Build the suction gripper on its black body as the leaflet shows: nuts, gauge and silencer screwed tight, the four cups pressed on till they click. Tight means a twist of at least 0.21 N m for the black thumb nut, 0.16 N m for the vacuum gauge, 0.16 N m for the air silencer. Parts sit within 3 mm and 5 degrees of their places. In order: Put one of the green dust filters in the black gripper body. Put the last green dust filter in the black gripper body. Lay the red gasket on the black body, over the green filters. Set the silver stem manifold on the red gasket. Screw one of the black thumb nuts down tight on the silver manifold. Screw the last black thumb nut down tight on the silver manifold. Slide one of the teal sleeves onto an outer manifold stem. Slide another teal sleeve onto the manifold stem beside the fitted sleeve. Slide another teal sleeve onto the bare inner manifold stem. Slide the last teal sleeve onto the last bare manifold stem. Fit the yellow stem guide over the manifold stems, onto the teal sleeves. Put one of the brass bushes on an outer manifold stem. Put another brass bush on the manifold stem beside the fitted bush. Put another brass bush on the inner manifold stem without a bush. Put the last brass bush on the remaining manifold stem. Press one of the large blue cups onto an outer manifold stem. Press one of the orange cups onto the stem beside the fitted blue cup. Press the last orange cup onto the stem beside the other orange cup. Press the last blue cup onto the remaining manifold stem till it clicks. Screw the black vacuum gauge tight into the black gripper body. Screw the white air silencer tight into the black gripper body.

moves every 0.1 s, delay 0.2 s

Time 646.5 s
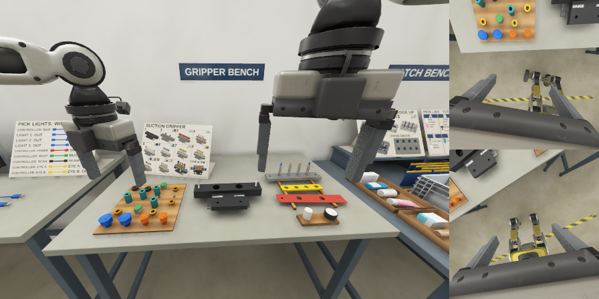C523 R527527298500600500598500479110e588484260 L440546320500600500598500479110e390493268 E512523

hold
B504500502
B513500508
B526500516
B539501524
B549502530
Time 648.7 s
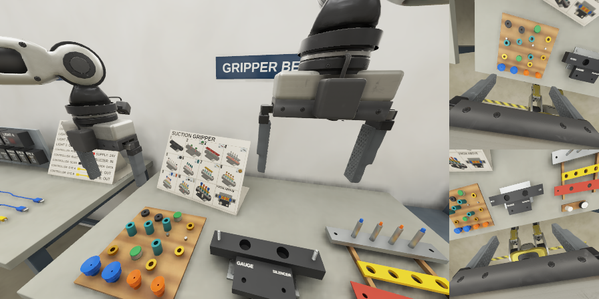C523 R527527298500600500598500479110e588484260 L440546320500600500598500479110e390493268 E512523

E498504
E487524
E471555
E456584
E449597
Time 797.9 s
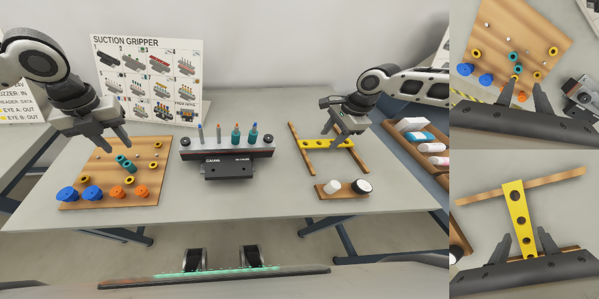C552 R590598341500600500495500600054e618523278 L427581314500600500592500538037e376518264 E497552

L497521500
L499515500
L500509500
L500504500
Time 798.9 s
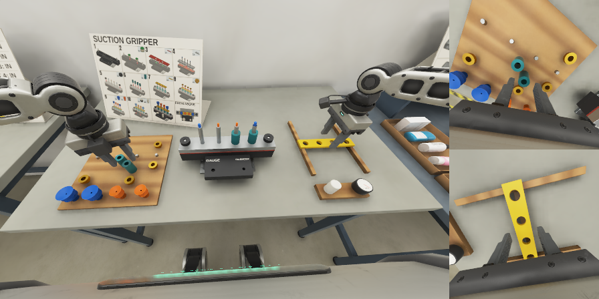C552 R590598341500600500495500600054e618523278 L424592314500600500592500539040e375520264 E497552

L499519500
L499515500
L500508499
hold
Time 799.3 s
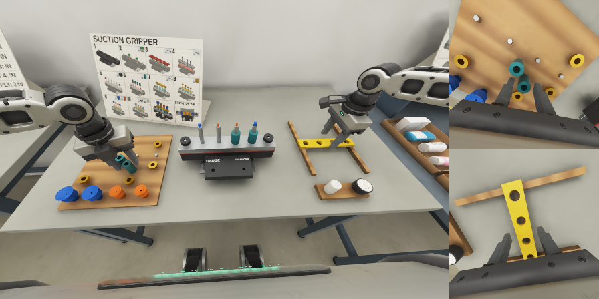C552 R590598341500600500495500600054e618523277 L424599314500600500592500539040e375523265 E497552

L501500500
L500500500500500500478
hold
L500500500
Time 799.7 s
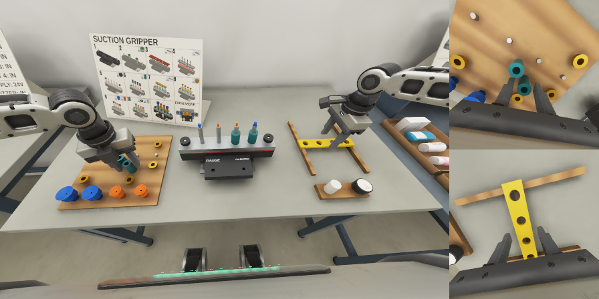C552 R590598341500600500495500600054e618523278 L424599314500600500592500539025e375523265 E497552

hold
hold
L500500500500500500490
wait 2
L500491500
L502481500
L508474501
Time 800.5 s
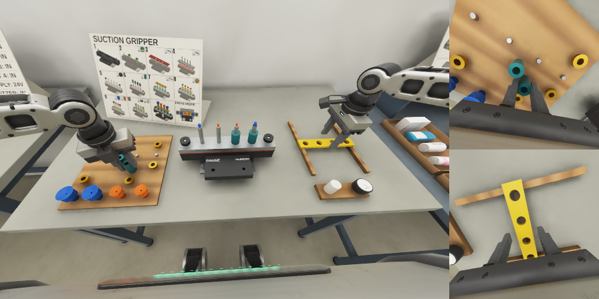C552 R590598341500600500495500600054e618523277 L424598314500600500592500539025e375523265 E497552

L516470503500501500500
L526467506500502500500e510484517
L535465507500503500500e517479525
L541466508500503500500
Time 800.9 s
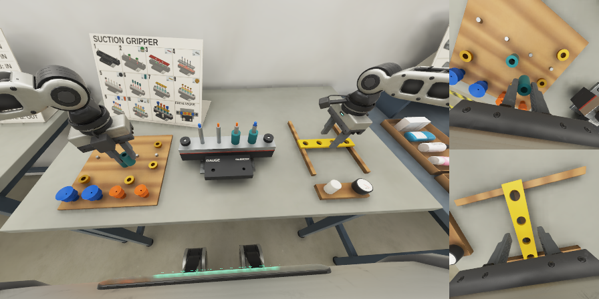C552 R590598341500600500495500600054e618523278 L431586315500600500593500538025e377518268 E497552

L543468508500503500500
L543471508500503499500
L544472508500503499500
L546474509499503500500
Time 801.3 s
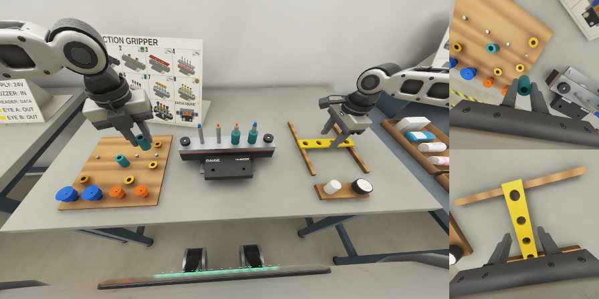C552 R590598341500600500495500600054e618523278 L449571319500600501594500533025e388510281 E497552

L547475509500504500500e538481526
L547477509500504500500e539482523
L548478509500503499500e541486521
L547482509500503499500e542488518
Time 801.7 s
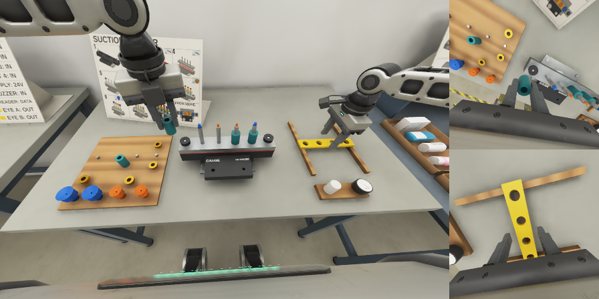C552 R590598341500600500495500600054e618523278 L469561322499600500596501528025e404502292 E497552

L545486509501503500500
L538493507501503500500
L530500505500503499500
L519507504
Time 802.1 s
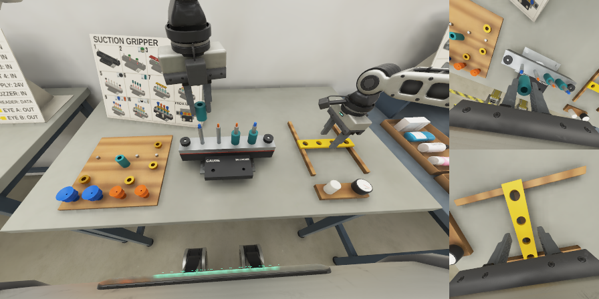C552 R589598341500600500495500600054e618523278 L488555326499600500597501524025e421499299 E497552

L511511503
L505513501
L501511500
L500506500
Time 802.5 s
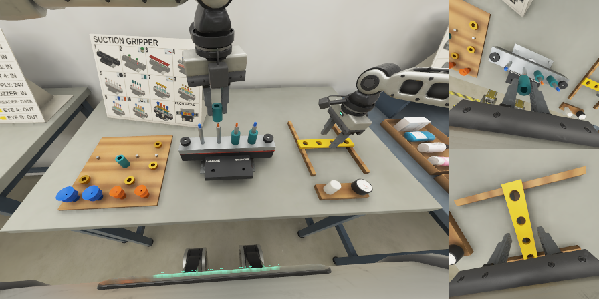C552 R590598341500600500495500600054e618523278 L494559327500600500597500523025e427501301 E497552

L499502500
hold
hold
hold
hold
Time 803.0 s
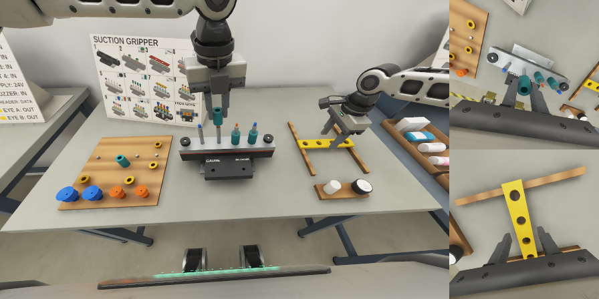C552 R590598341500600500495500600054e618523278 L494560327500600500597500523025e426502302 E497552

hold
L500503500
L500506500
L500508500
L500508500
L500508500
L500507500
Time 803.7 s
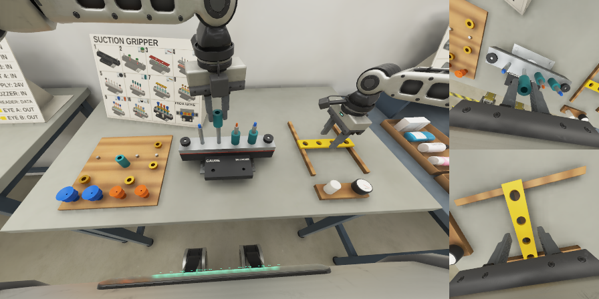C552 R590598341500600500495500600054e618523278 L494563327500600500597500523025e426503302 E497552

hold
L500501500
hold
hold
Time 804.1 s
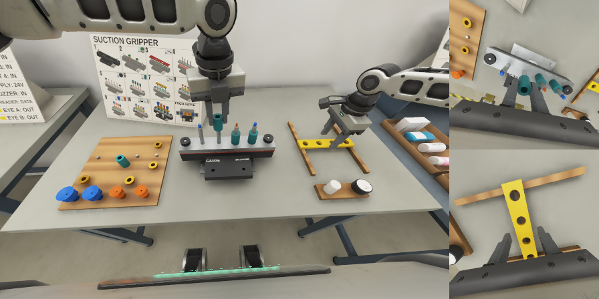C552 R590598341500600500495500600054e618523278 L494565327500600500597500523025e426504302 E497552

L500510500
L500521500
L500528500e502509503
L500529500
L500524500
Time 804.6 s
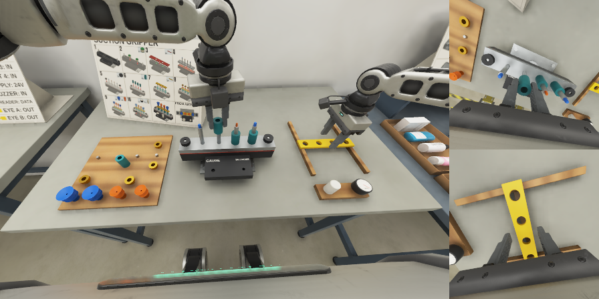C552 R590598341500600500495500600054e618523278 L494571327500600500597500523025e426507303 E497552

L500517500
L500508500
L500502500
hold
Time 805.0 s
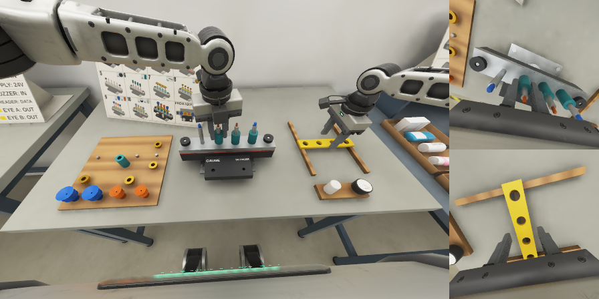C552 R590598341500600500495500600054e618523278 L494580327500600500597500523025e427511304 E497552

hold
L500500500500500500512
hold
hold
hold
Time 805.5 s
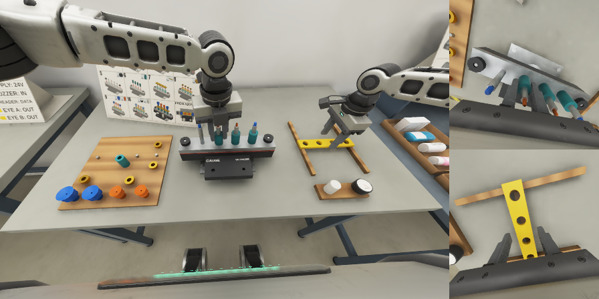C552 R590598341500600500495500600054e618523278 L494580327500600500597500523037e427511304 E497552

L500493500
L500481500
L498470500
L495463500
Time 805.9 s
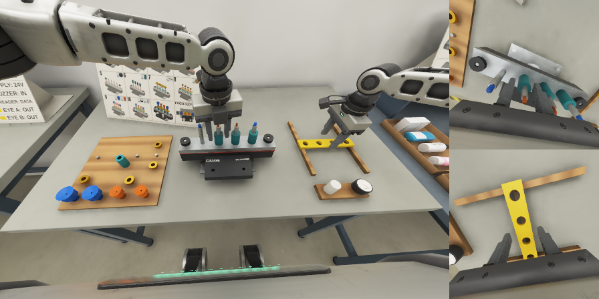C552 R590598341500600500495500600054e618523278 L494577327500600500597500523037e426509304 E497552

L489463499500501500500
L481466498e483482489
L470472497500502501500
L461478496500503501500
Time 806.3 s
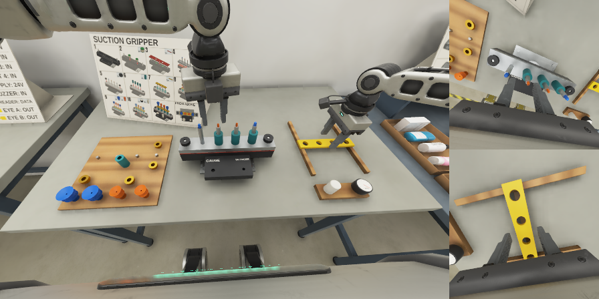C552 R590598341500600500495500600054e618523278 L489561327501600500598499522037e422502300 E497552

L453485495499503500500
L448491494499503500500
L445498494500504500500e457505474
L445504494500504501500e458508471
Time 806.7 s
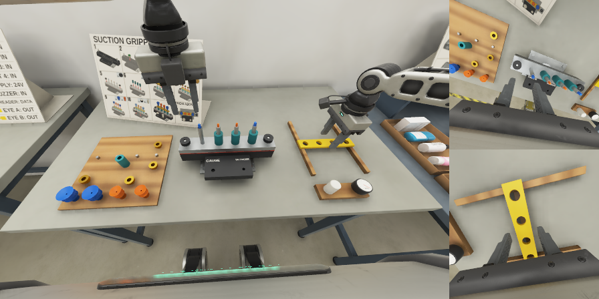C552 R590598341500600500495500600054e618523278 L470554325500600500598500517037e405501292 E497552

L445510494500503501500e462513471
L446515495500503501500e465516470
L448520495499504500500e468517469
L450524495499503500500
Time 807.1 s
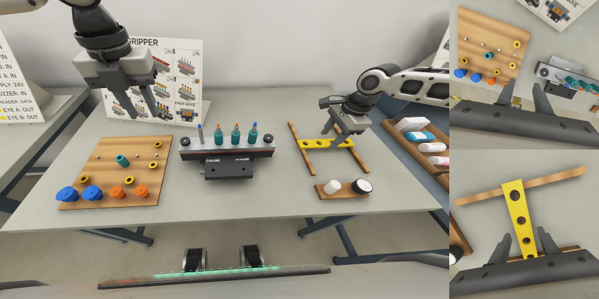C552 R590598341500600500495500600054e618523278 L446558322500600501599500512037e388506279 E497552

L453529495500503501500
L457535496500503501500
L464539497500502500503
L472541497500501500500
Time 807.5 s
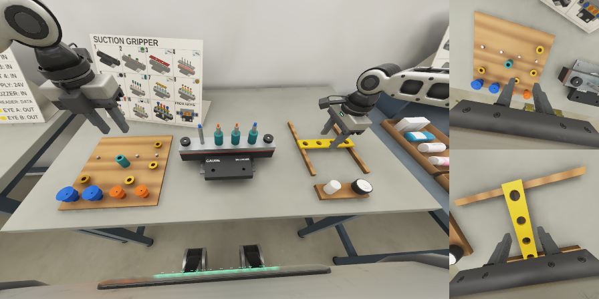C552 R590598341500600500495500600054e618523278 L425571320500600500600500507037e377515266 E497552

L481539498500501501500
L490532499
L496524500
L499517500
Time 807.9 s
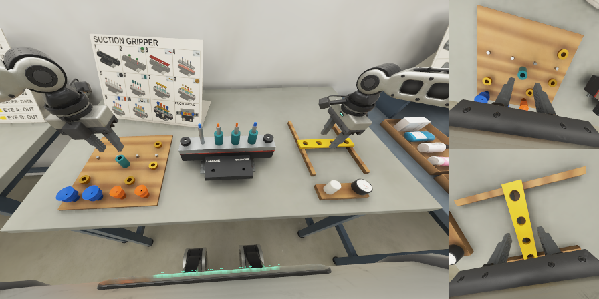C552 R590598341500600500495500600054e618523278 L417586319500600500600500505040e374521262 E497552

L500510500e501499502
hold
L501500500
hold
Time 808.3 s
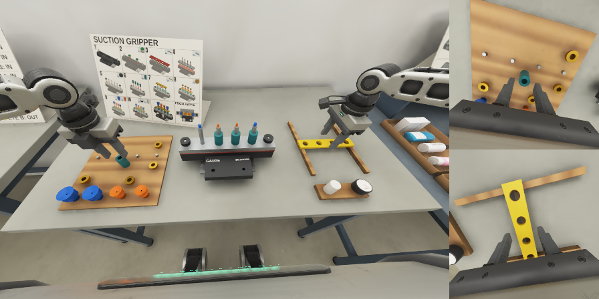C552 R590598341500600500495500600054e618523278 L416592319500600500600500505040e374522262 E497552

hold
hold
L500509501
L500518501
L500520500
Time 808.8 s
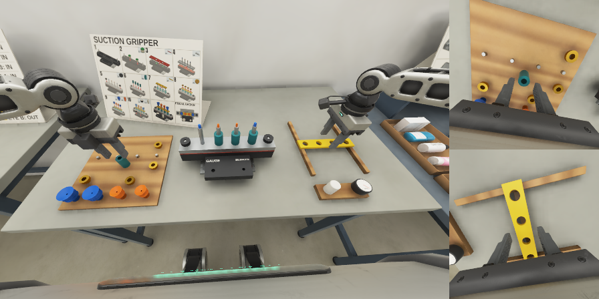C552 R590599341500600500495500600054e618523278 L416592319500600500600500505040e374522262 E497552

L500515500
L500508500
hold
hold
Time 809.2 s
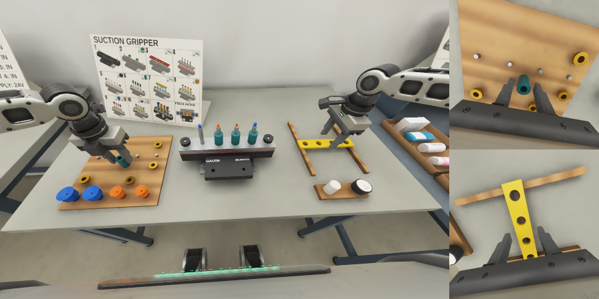C552 R590599341500600500495500600054e618523278 L416600319500600500600500505040e375525264 E497552

L500500500500500499478
hold
hold
hold
hold
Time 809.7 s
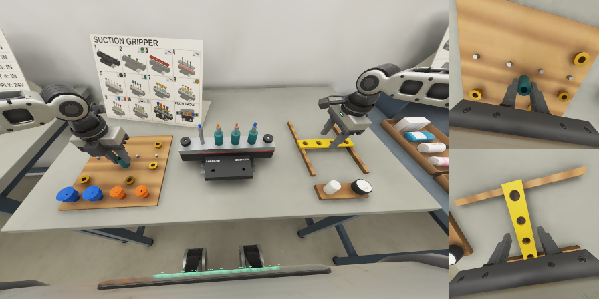C552 R590599341500600500495500600054e618523278 L416600319500600500600500505024e375525264 E497552

hold
L500491500500500500490
L502480500
L508472501
L517469502
L529466503e509485516
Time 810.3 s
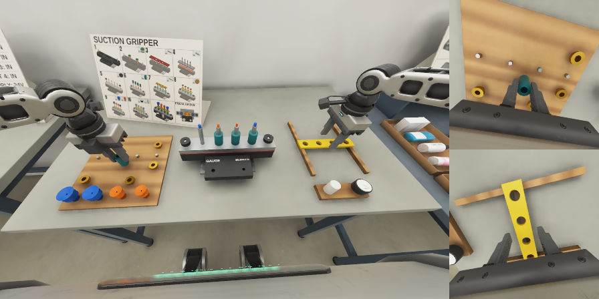C552 R590599341500600500495500600054e618523278 L417594319500600500600499505024e375523263 E497552

L538465504e514481523
L542466505
L544468505
L546470505
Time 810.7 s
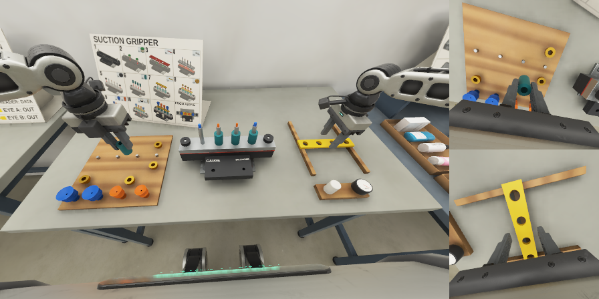C552 R590598341500600500495500600054e618523278 L430580321500600500600500505024e380516272 E497552

L548472505
L549474506
L549475506e535481527
L549478506e538482525
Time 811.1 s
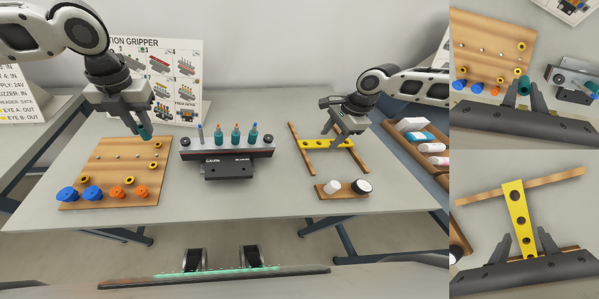C552 R590598341500600500495500600054e618523278 L451567323500600500600500505024e392509285 E497552

L549480505e539484522
L543486504
L536491504
L525499503
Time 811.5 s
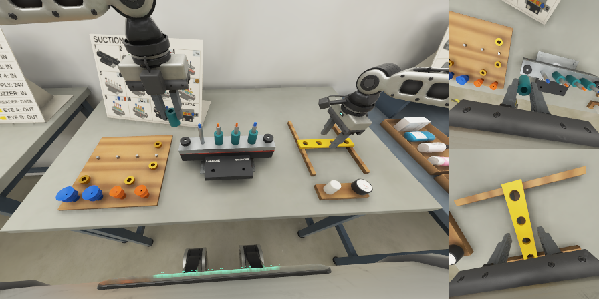C552 R590598341500600500495500600054e618523278 L472557325500600500600500505024e408502295 E497552

L515506502
L507510501
L502511501
L500507500
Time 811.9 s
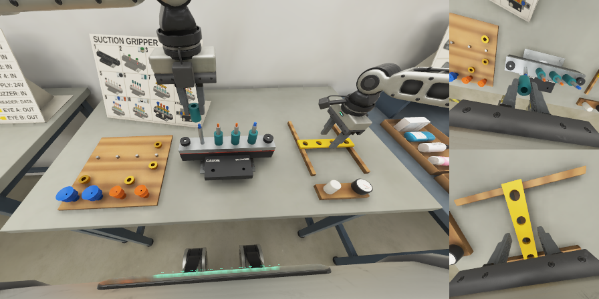C552 R590598341500600500495500600054e618523278 L481558326500600500600500505024e415503298 E497552

hold
hold
hold
hold
